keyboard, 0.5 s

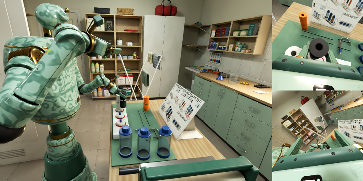R -123 20 636, 33 7 94, 87 36 -33, 110. L -85 400 1022, 74 64 20, 24 3 -97, 48. Base. Camera 608, 1 33 94, 100 -2 0

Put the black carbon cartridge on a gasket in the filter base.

L> a21 f12 s32 x8
